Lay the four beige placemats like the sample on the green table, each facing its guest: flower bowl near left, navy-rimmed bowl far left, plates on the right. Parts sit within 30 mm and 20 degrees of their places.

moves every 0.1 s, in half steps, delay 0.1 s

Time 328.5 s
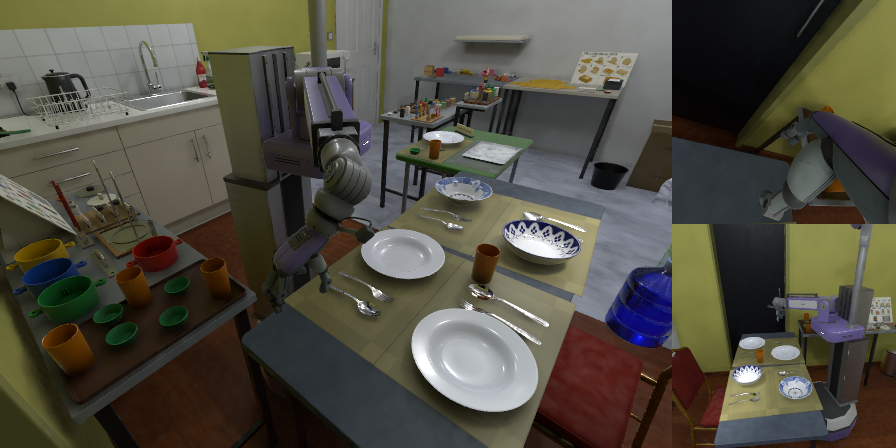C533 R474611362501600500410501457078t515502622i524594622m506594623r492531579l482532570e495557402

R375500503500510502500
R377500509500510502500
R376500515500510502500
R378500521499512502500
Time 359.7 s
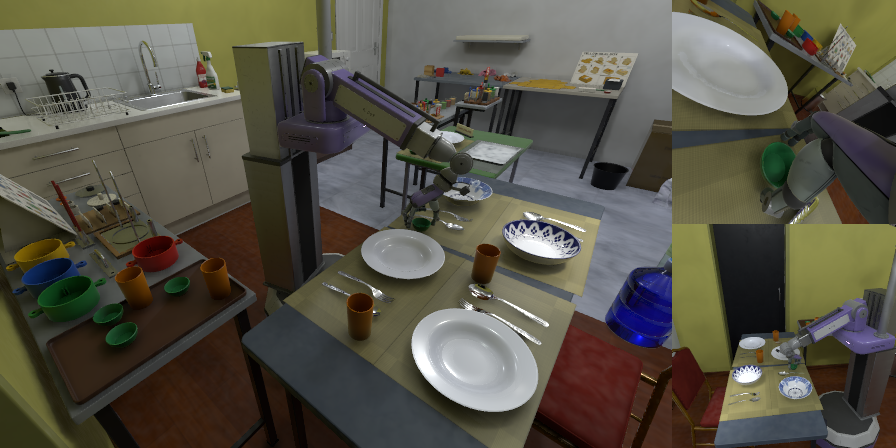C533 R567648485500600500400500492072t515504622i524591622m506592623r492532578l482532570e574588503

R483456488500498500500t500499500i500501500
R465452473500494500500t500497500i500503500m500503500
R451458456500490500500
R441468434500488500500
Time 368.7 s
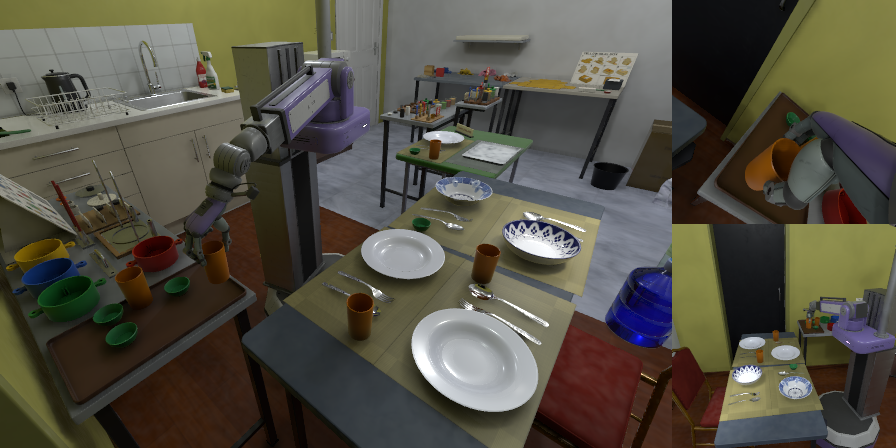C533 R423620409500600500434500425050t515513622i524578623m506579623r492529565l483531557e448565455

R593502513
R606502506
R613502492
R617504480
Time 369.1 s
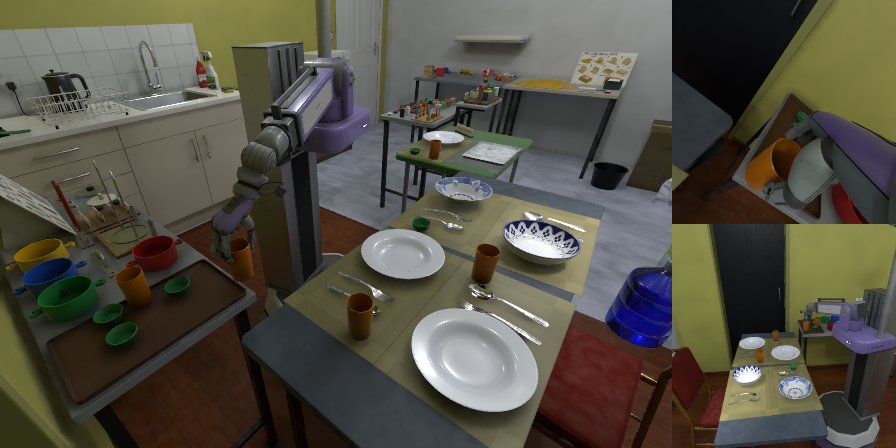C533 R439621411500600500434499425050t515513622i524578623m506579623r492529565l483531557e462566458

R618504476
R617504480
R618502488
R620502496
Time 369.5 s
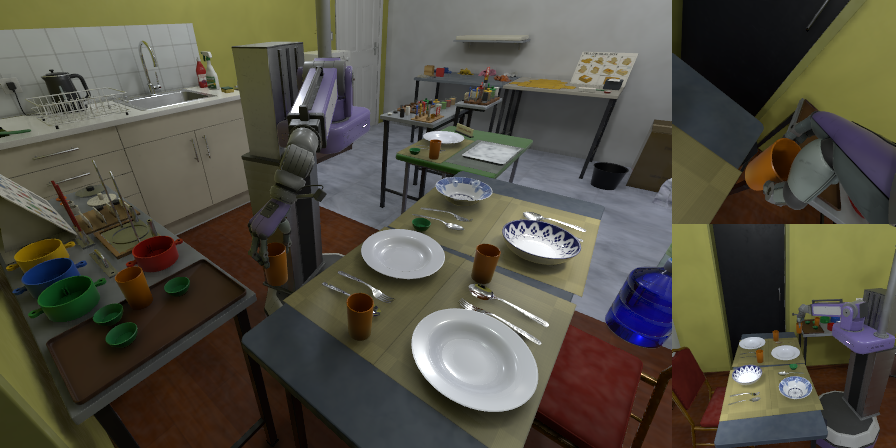C533 R462622407499600500434499425050t515513622i524578623m506579623r492529565l483531557e480567455

R620502504
R620504511
R619504517
R618502521
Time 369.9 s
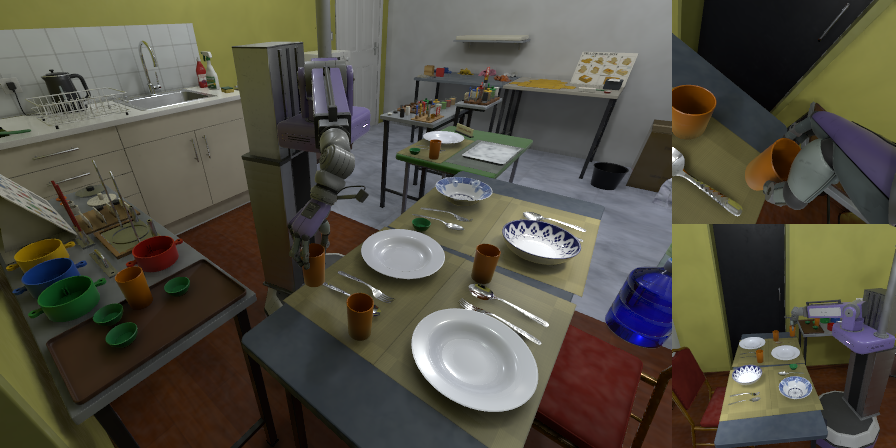C533 R489623407499600499434499425050t515513622i524578623m506579623r492529565l483531557e504567456

R616500528
R617500532
R614500539
R611498541
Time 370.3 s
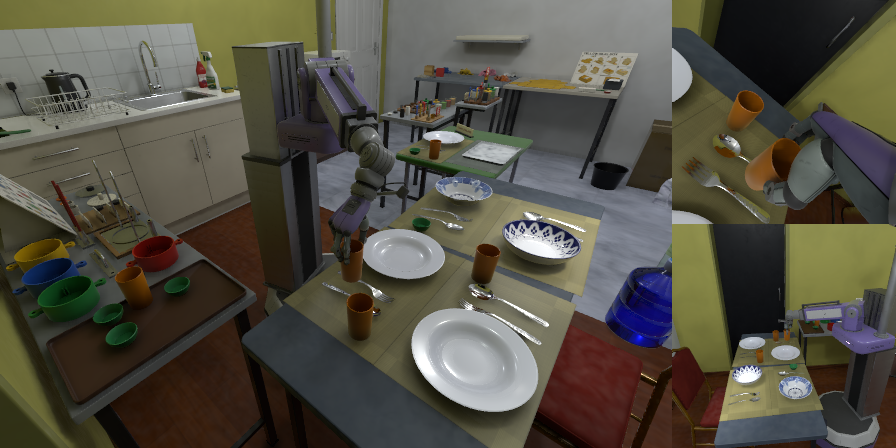C533 R512623412499600499434499425050t515513622i524578623m506579623r492529565l483531557e522568460

R610498548
R607498553
R605500559
R599500563
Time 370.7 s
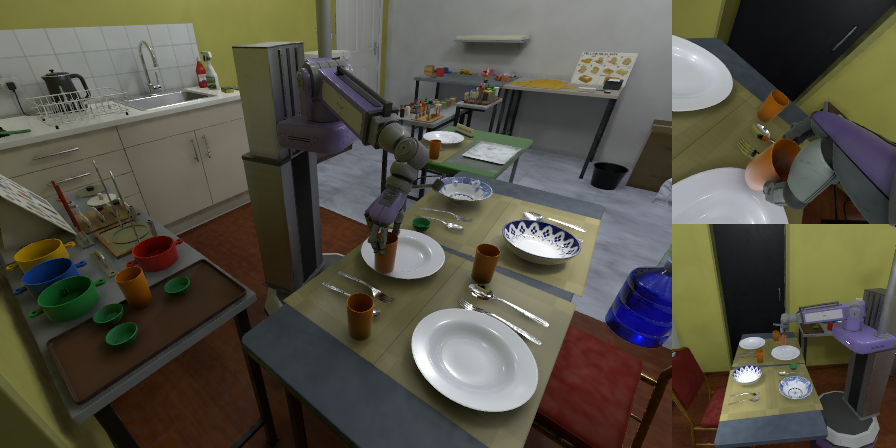C533 R531623420499600499434499425050t515513622i524578623m506579623r492529565l483531557e535568466

R596500568
R594498574
R589498580
R584498585
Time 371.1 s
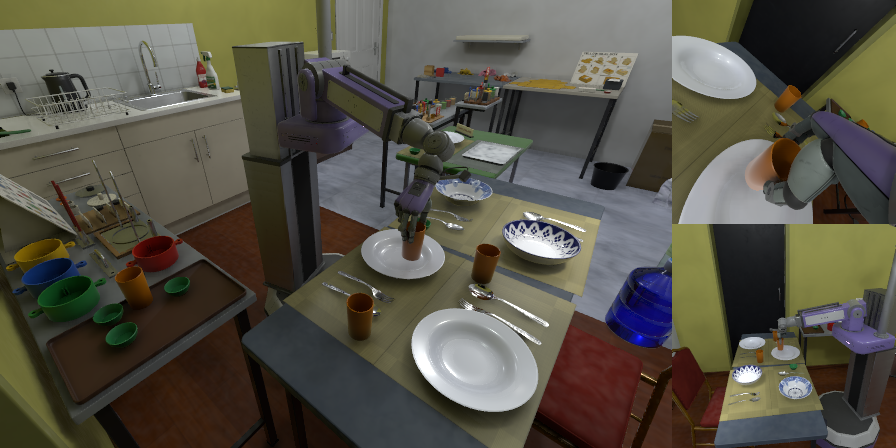C533 R553623435499600499434499425050t515513622i524578623m506579623r492529565l483531557e554568480

R577500589
R573500592
R575500589
R577502580
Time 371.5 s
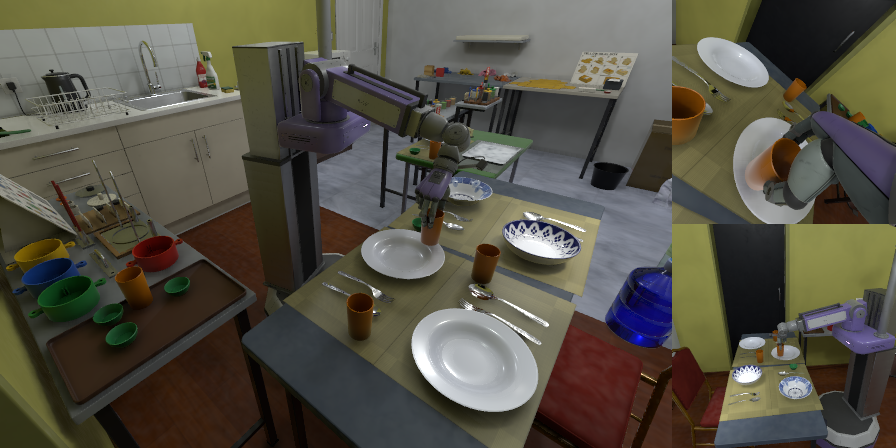C533 R568623453499600499434499425050t515513622i524578623m506579623r492529565l483531557e566568494

R581510565
R582520550
R569534533
R552544520
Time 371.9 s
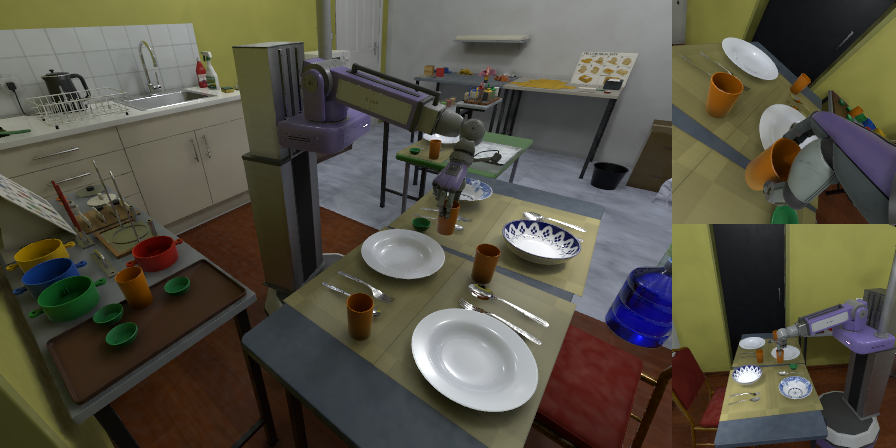C533 R584626465499600499434499425050t515513622i524578623m506579623r492529565l483531557e580571501

R529546510
R511540504
R502526501
R498514500t501515497i499491499m500492498r500500498l500501500
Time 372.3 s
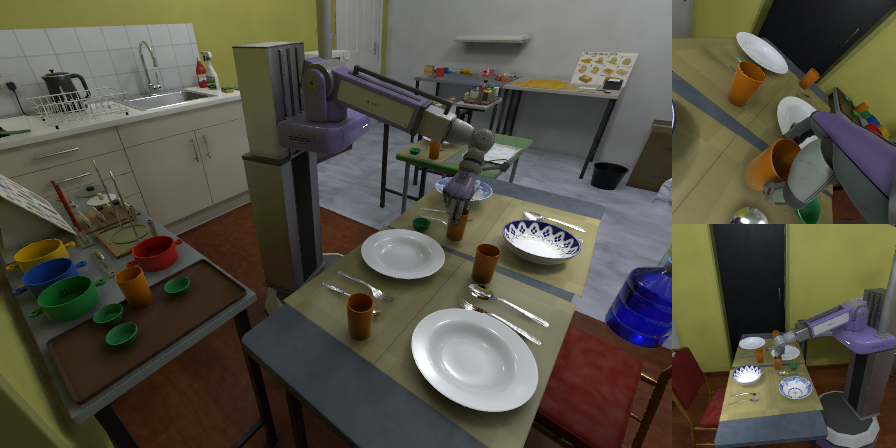C533 R590635467500600499434499425050t515513622i524578623m506579623r492529565l483531557e584578502

Rt500505500i500497500m500497500r500500499l501500500
Rt500499500i500501500m500501500r500500501l500499500
Rr500500501l500499500
Ri500501500m500501500
Rt500499500i500501500m500501500
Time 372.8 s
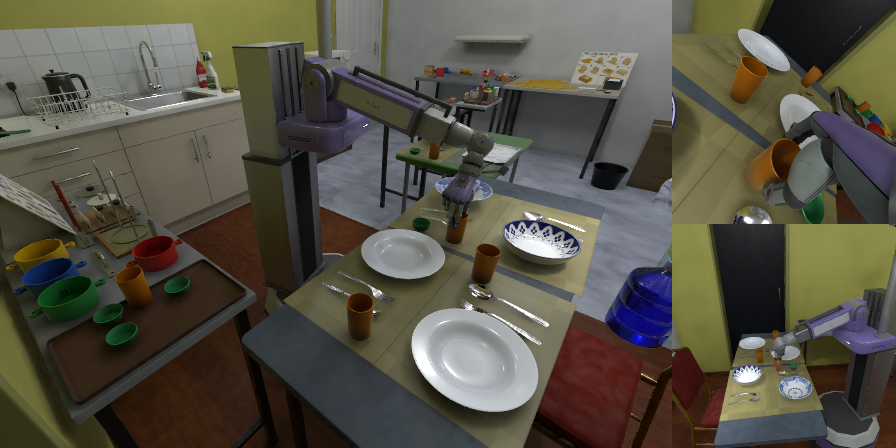C533 R590636467500600500434500425054t515511623i524580623m506580623r492529566l483530557e584578502

Rt500497500i500503500m500503500
Rt500493500i500508500m500507500r500500503l500501504
Rt500492500i499510500m500510500r499501505l500500505
Rt500494499i499509499r499501505l500501510
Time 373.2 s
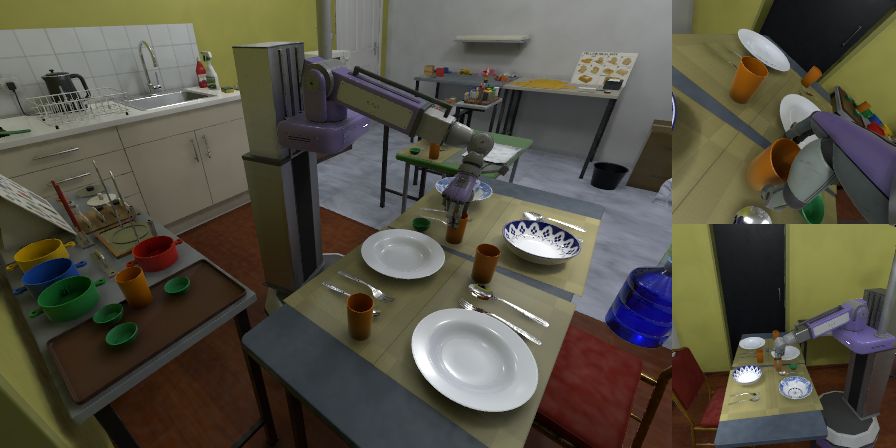C533 R590636467500600500434500425067t515505623i524587623m506587623r492529568l483530560e584578502

Rt500498499l500501506
R500500500m500502500r500501503l500501504
Rr500501503l500501502
Rr500501503l500501502
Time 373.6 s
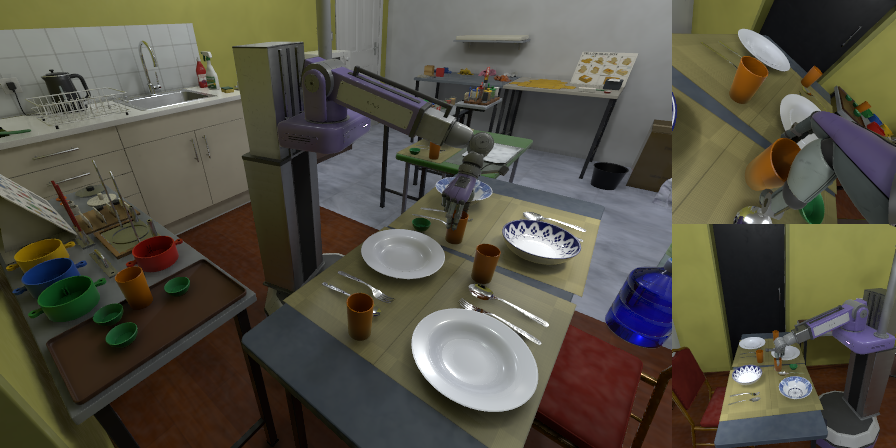C533 R590636467500600500434500425074t515503622i523592622m506592623r492530574l482531566e584578502

Rr500501503l500501502
Rr500501503l500501502
Rl500501504
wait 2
R498498499l500500501
R495498497
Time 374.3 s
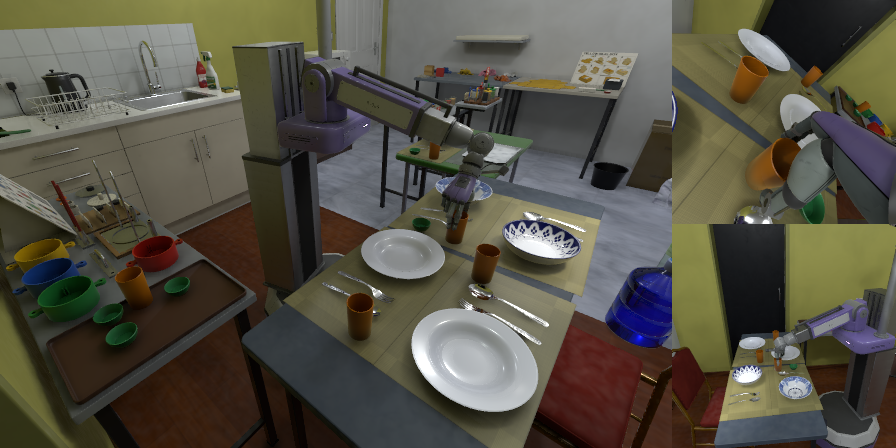C533 R590636467500600500434500425074t515503622i523592622m506592623r492532578l482533570e584578502

hold
hold
hold
R498490500
R498480500
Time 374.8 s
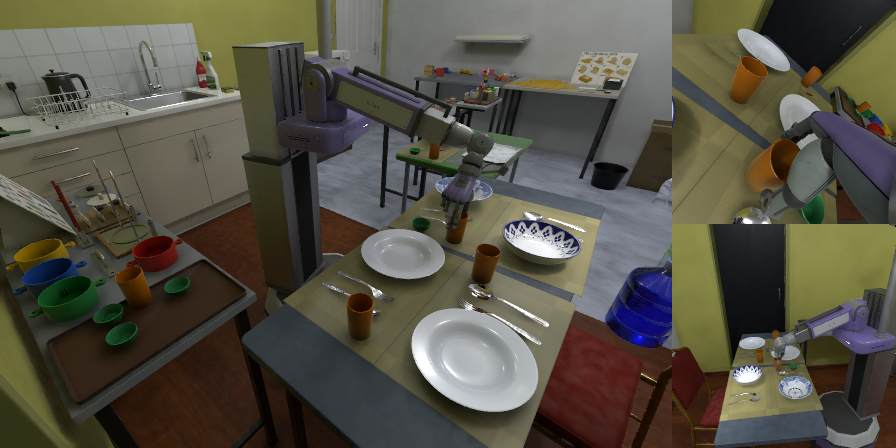C533 R590636467500600500434500425074t515503622i523592622m506592623r492532578l482532570e584578501

R496460499
R489444496t500498501i500502500m500502500
R473428490
R457424484t500499500
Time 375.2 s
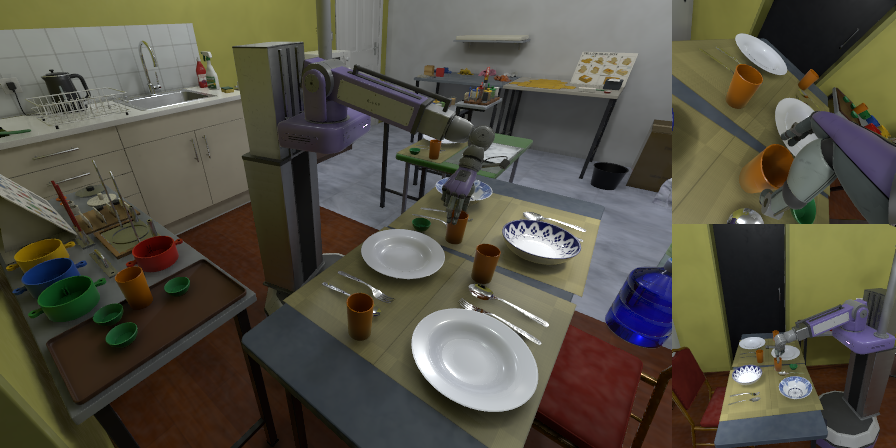C533 R589629466500600500434500424075t515502622i523592622m506592623r492532578l482532570e583573501

R439432469
R428450456
R421472437
R421486420
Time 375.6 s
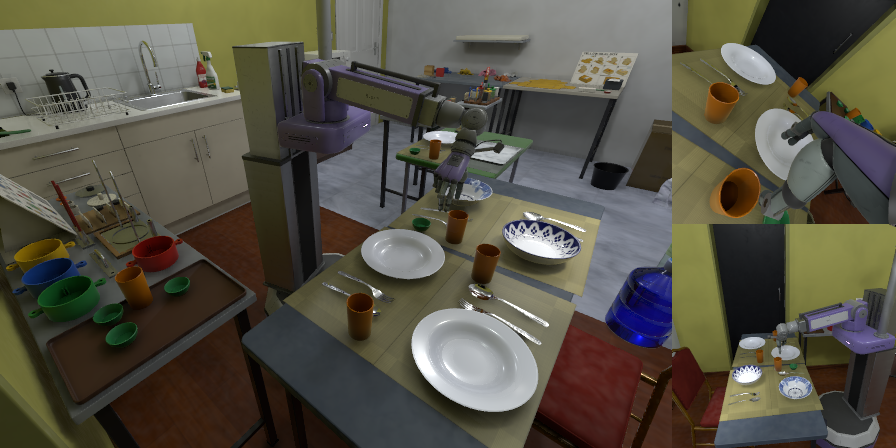C533 R578616461500600500434500425077t515502622i523594622m506594623r492532578l482532570e573562498

R422496407
R424498405
R420500406
R417500409
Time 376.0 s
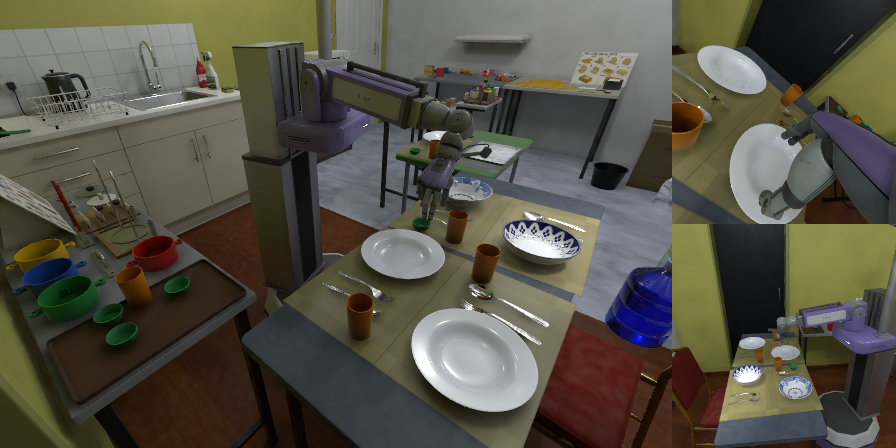C533 R563614445500600500434500425077t515502622i523594622m506594623r492532578l482532570e560560485

R412500414
R405500420
R400500427
R396500434
